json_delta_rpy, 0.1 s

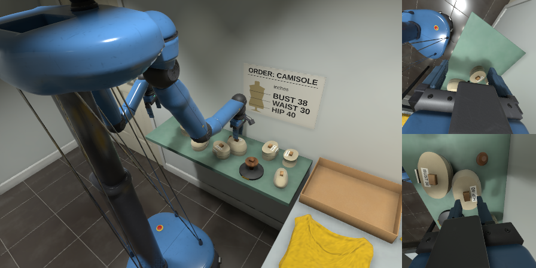R 542 -219 919, 1 4 -100, 100 -1 1, 37. L 405 280 1010, 4 -2 -100, 95 32 3, 94. Base. Camera -399 -753 1778, 60 51 -61, 59 -80 -10

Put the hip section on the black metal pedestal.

{"right": {"position": {"x": -1.5, "y": -0.3, "z": -1.2}, "rotation": {"roll": 4.8, "pitch": 0.0, "yaw": -0.2}}}
